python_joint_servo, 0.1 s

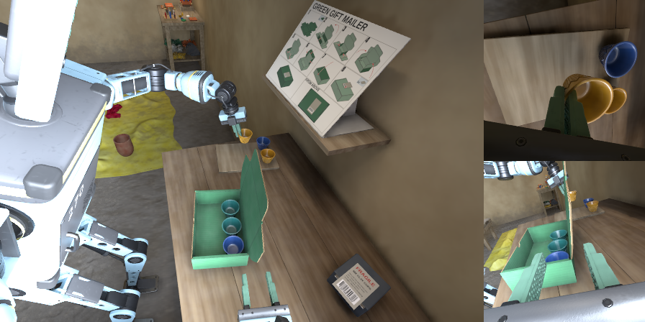R joints 92 53 -91 70 -7 70 -110, 545 -232 938, 0 99 -14, 100 0 0, 50. L joints 89 63 -68 92 -105 73 -76, 570 412 898, 29 -7 -95, 93 -21 30, 3. Torso joints 431. Base. Camera 445 -442 1553, 12 71 -69, 99 -11 6
right.servo_j([1.611, 0.919, -1.587, 1.214, -0.123, 1.227, -1.927])
right.gripper.move(0.050)
left.servo_j([1.554, 1.101, -1.182, 1.598, -1.832, 1.274, -1.327])
left.gripper.move(0.003)
torso.move(0.431)
base.move(0.000, 0.000, 0.000)

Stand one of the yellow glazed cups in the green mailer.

left.servo_j([1.558, 1.094, -1.180, 1.739, -1.855, 1.314, -1.243])
left.gripper.move(0.000)
